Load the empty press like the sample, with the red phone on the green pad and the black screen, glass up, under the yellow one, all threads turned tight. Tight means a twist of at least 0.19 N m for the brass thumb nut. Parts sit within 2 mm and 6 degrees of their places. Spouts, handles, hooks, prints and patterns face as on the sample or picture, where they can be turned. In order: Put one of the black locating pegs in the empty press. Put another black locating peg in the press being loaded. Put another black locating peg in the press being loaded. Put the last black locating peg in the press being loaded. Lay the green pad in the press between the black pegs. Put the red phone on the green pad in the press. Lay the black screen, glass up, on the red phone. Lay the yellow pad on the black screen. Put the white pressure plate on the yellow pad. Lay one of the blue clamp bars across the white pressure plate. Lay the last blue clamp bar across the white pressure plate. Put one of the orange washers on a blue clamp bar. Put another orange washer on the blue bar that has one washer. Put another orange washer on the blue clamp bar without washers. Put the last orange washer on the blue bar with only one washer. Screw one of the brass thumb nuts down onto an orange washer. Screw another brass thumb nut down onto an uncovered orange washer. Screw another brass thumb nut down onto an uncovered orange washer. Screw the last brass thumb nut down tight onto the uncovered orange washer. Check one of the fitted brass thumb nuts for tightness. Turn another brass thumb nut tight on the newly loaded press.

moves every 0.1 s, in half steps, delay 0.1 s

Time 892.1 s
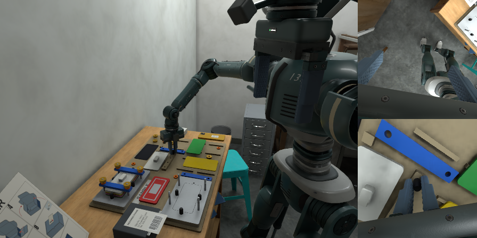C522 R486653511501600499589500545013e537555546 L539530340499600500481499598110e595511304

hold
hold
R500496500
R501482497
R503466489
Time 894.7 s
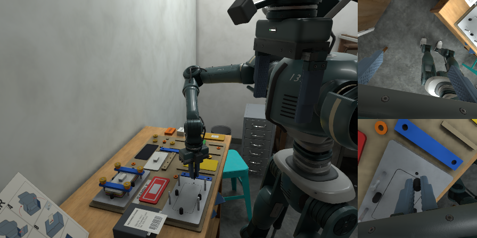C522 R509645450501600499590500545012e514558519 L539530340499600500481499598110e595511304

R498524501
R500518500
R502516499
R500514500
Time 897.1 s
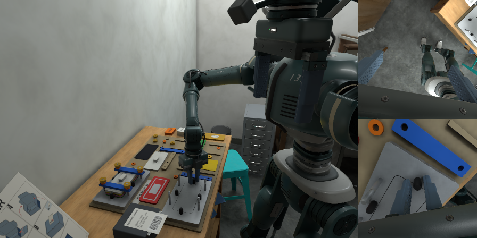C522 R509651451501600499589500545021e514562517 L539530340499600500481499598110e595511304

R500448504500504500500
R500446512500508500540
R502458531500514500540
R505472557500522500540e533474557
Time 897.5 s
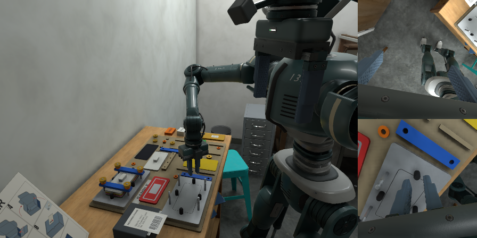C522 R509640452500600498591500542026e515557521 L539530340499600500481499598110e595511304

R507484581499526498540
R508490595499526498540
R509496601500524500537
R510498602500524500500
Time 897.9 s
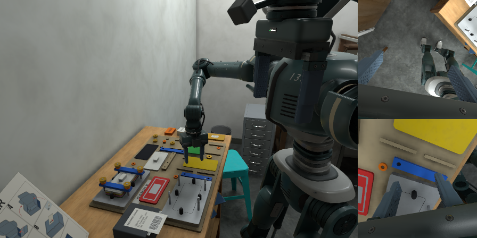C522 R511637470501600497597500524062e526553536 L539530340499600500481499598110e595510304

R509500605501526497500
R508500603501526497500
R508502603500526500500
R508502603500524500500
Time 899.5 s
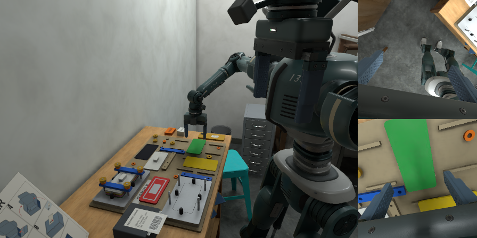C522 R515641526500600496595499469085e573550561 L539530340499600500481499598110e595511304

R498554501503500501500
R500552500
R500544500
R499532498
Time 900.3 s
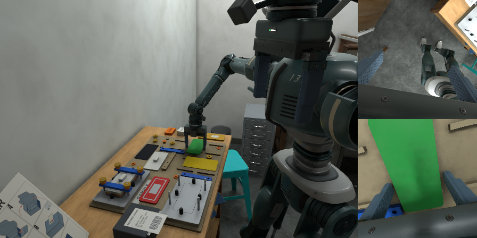C522 R515655526500600498595500469085e563552559 L539530340499600500481499598110e595511304

hold
R500500500500500500481
hold
hold
hold
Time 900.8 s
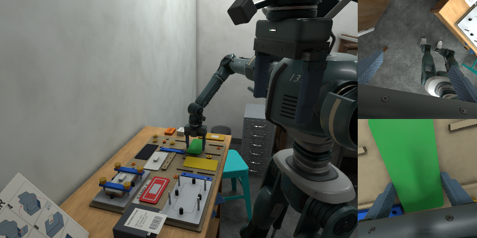C522 R515656526500600498595500469067e563552559 L539530340499600500481499598110e595511304

hold
hold
hold
R500478500
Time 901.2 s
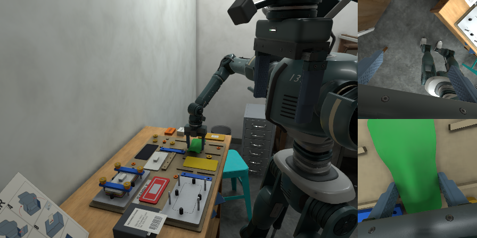C522 R515655526500600498595500469067e563552559 L539530340499600500481499598110e595511304

R498456497
R495450475
R494456448
R490464421
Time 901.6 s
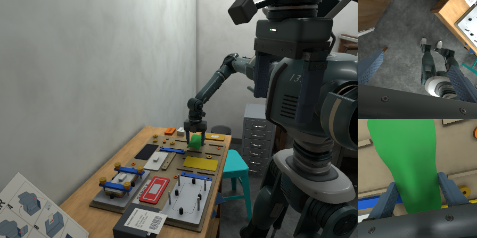C522 R515647523499600498595500469067e567551560 L539530340499600500481499598110e595511304

R486470402
R484474394
R486476391e410502464
R486480391
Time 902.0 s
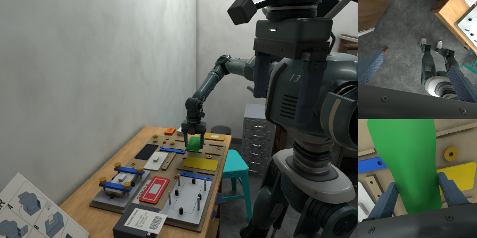C522 R511640499500600498595499469067e551552554 L539530340499600500481500598110e595511304

R483480390500500500500
R484484392
R484484387
R486488391500500500500
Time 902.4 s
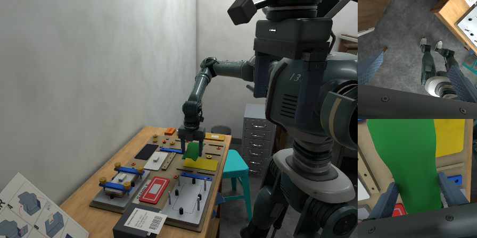C522 R508637478500600498595499469067e536553545 L539530340499600500481500598110e595511304

R485490389e420506412
R483492390500500500500e427500408
R482492388
R485496389
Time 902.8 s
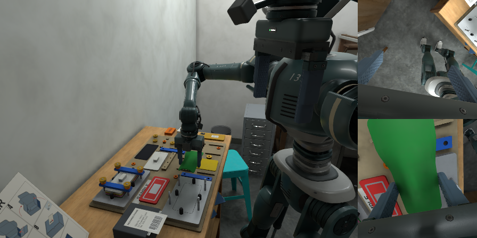C522 R505635454500600499595499469067e518554527 L539530340499600500481500598110e595511304

R486502391500500500500
R488508401
R488516415
R492524442
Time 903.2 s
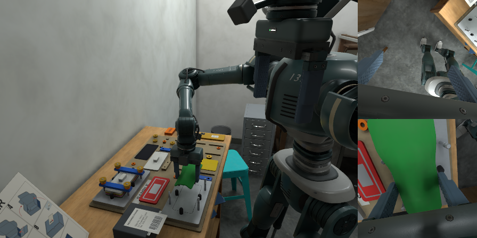C522 R502635431501600499595499469067e509557505 L539530340499600500481500598110e595511304

R496526468
R498516488
R499506498
hold
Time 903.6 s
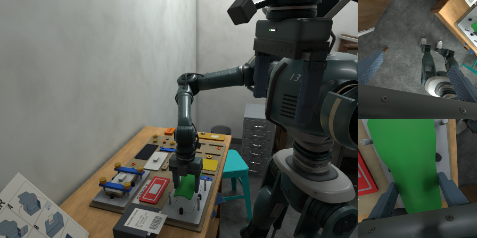C522 R501640425501600499595499469067e507561496 L539530340499600500481500598110e595511304

hold
R498514501
R498530501501500502500
R500540500
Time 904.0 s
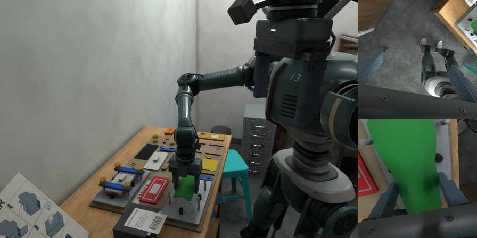C522 R501643425500600499595499469067e507563496 L539530340499600500481499598110e595511304

R502540499
R502534499
R500526500
R500520500
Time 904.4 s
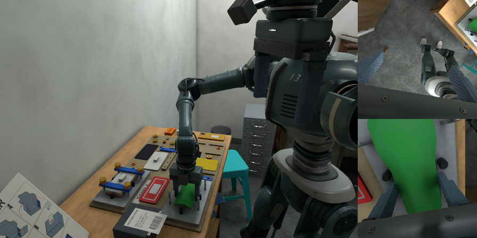C522 R501650425500600499595500469067e508567494 L539530340499600500481499598110e595511304

R500518500
hold
hold
R500500500
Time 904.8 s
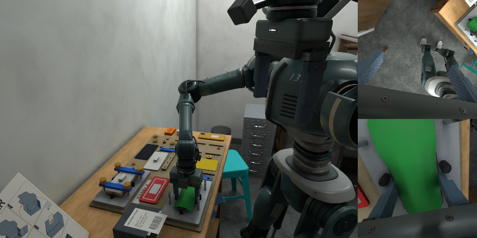C522 R501653425500600499595500469067e508568494 L539530340499600500481499598110e595511304

hold
R500500500500500500515
hold
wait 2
R500496500
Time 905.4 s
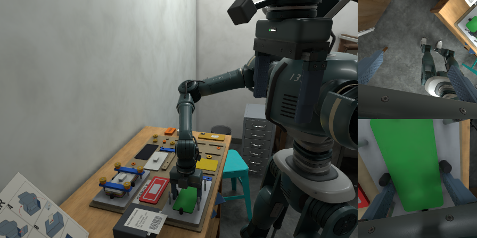C522 R501653425500600499595500469082e508568494 L539530340499600500481499598110e595511304

R500480500e496482500
R497462502
R488454507499500498500
R471458514500500496500
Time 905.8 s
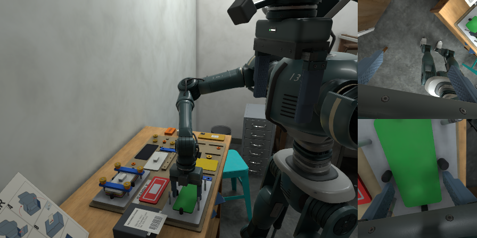C522 R501647425500600499595500469082e508564496 L539530340499600500481499598110e595511304

R446466526500500496500
R423474535500500496500
R409482542500500496500
R407486543500500496500
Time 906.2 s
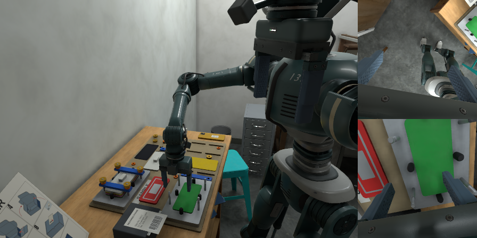C522 R491641430503600498595497469082e508561499 L539530340499600500481499598110e595511304

R415490541498500497500
R426494535498500497500
R444498527500500496500
R462498517500500496500
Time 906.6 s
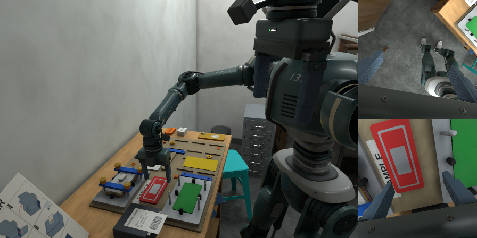C522 R472638439507600497595493469082e508560500 L539530340499600500481499598110e595511304

R482498508
R495500503
hold
hold
R503516498500500504503
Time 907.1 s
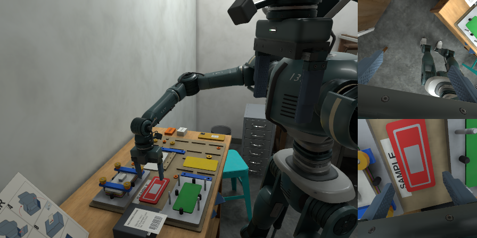C522 R467638441509600497595491469082e508561499 L539530340499600500481499598110e595511304

R503534498501500506500
R503550498502500508500
R503558498502500508500
R503554498499500507500
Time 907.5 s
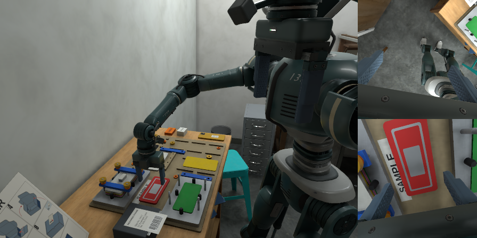C522 R468646441504600498595496469085e508565497 L539530340499600500481499598110e595511304

R502546499498500505500
R500534500500500504500
R500526500
R499514498
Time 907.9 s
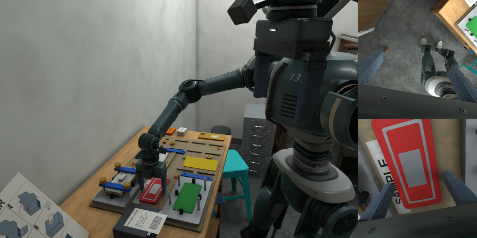C522 R468655441500600498595499469085e509569496 L539530340499600500481499598110e595511304

hold
hold
hold
R500500500500500500486
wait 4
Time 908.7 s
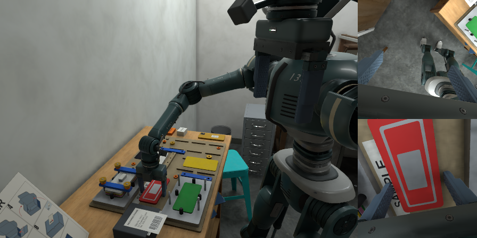C522 R468657440500600498595499469085e509570496 L539530340499600500481499598110e595511304

hold
hold
hold
R501488502
R501468502
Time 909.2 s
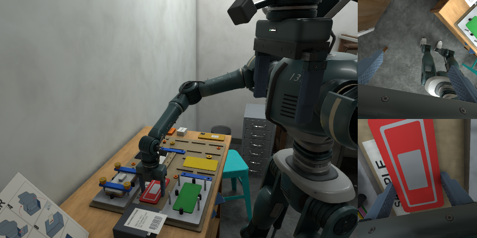C522 R468657441500600498595499469074e509569496 L539530340499600500481499598110e595511304

R507442496
R517420490
R534412483
R552416475e495452515
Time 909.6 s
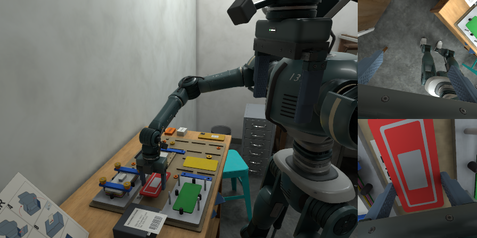C522 R470646440500600498595500469074e508564499 L539530340499600500481499598110e595511304

R569434468e496458509
R581456461
R589484459
R585510459502500499500
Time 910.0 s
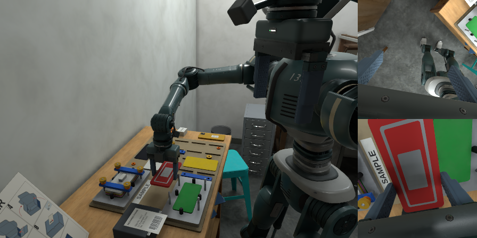C522 R486631432500600498595500469074e507555501 L539530340499600500481499598110e595511304

R571534467
R554552474
R534554483
R517546493
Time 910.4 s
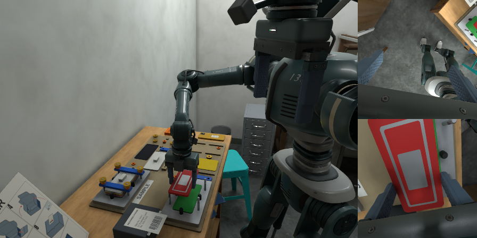C522 R500639425500600499595500469074e507561496 L539530340499600500481499598110e595511304

R505530497
hold
R500502500
hold
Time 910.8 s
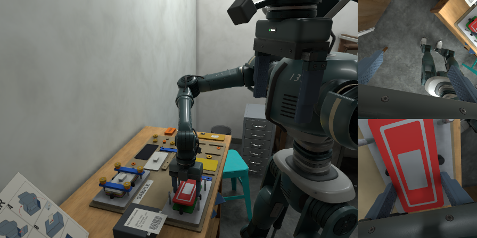C522 R501644425500600499595500469074e507563495 L539530340499600500481499598110e595511304

hold
R498506501
R498516501498500501500
R500524500
R500526500
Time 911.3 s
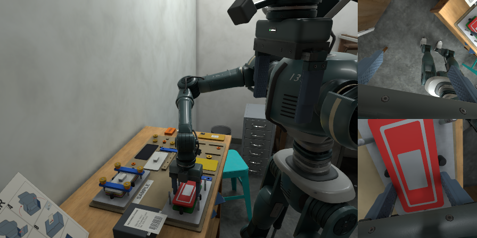C522 R501647425500600498595500469074e508564495 L539530340499600500481499598110e595511304

R500524500
R500520500
R500510500
hold
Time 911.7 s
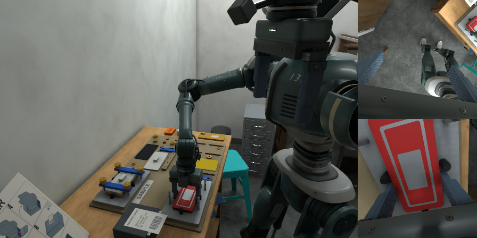C522 R501652425500600498595500469074e508567494 L539530340499600500481499598110e595511304

hold
R500502500500500500510
R500502500500500500508
hold
hold
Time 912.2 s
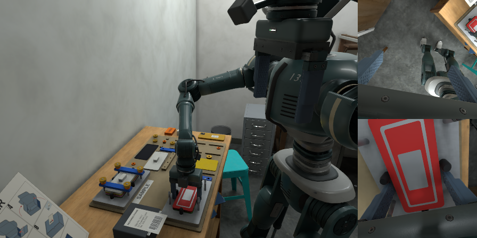C522 R501652425500600498595500469082e508567494 L539530340499600500481499598110e595511304

R500488500
R501466502
R494448513500508500500
R483444535500520500500e499462539
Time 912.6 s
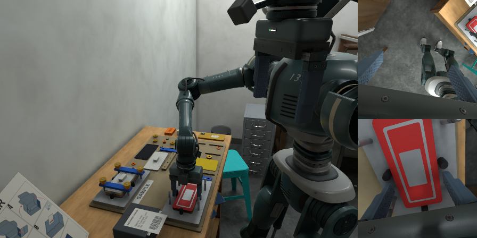C522 R501646426500600498594500467082e508564496 L539530340499600500481499598110e595511304

R473452561500540500500e507464561
R462462583499564498500e517472578
R456472596499580498500
R456482601499584498500
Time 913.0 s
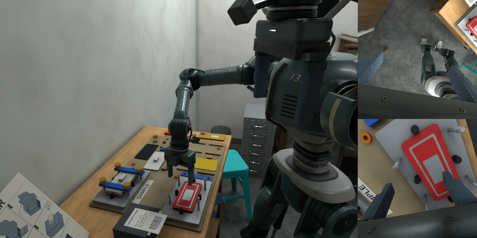C522 R493637442499600498572499430082e511558512 L539530340499600500481499598110e595511304

R456490601499586498500
R456494601499586498500
R454496602499586498500
R454500605499586498500
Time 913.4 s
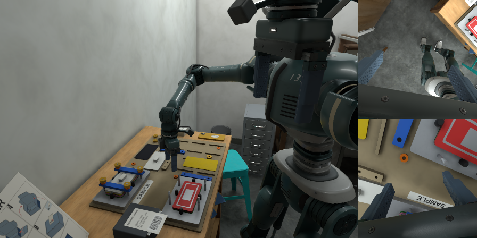C522 R485635461500600497524497403082e517557524 L539530340499600500481499598110e595511304

R454502605500588500500e537494548
R453502603498588501500e532490540
R454504602498586501500
R454504602498584501500
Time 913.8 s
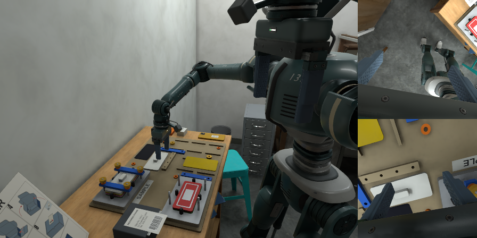C522 R475635484498600496459495409082e525556535 L539530340499600500481499598110e595511304

R454506602498586501500
R452508606499588503500
R453508603499586503500
R453508603501586502500
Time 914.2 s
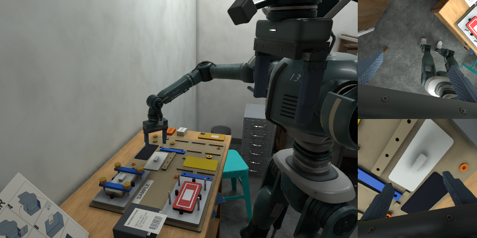C522 R464637509495600497409494459082e530556540 L539530340499600500481499598110e595511304

R457508598501584502500
R460508587500580504500
R468506573500568504500
R478504554501548502500
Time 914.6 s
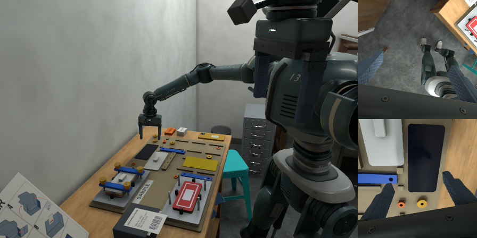C522 R456639526493600500401493511082e530558539 L539530340499600500481499598110e595511304

R486502531501526502500
R494500513500510500500
R499500503
hold
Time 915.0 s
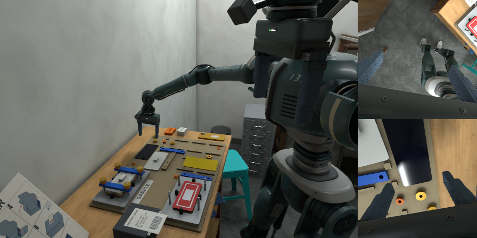C522 R453639532493600501405493529082e528559538 L539530340499600500481499598110e595511304

hold
hold
R500516500501502497500e489500488
R499534498499502494500
R498548497499502494500
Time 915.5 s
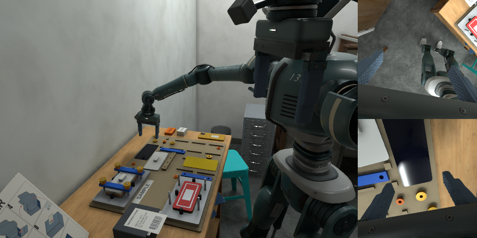C522 R454640532494600501405494529082e527559537 L539530340499600500481499598110e595510304

R501558497499502494500
R502552499499502494500
R502544499499502494500
R500532500
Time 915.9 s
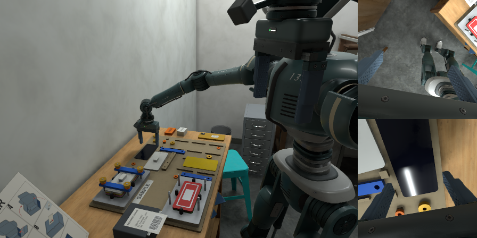C522 R453652532499600500405499531082e522567528 L539530340499600500481499598110e595510304

R500526500
hold
R500504500
hold
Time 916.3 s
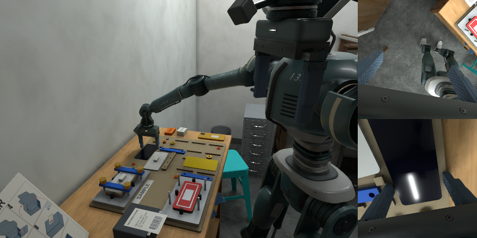C522 R454657532500600500405500531082e521570525 L539530340499600500481499598110e595510304

hold
R500502500500500500491
hold
hold
hold
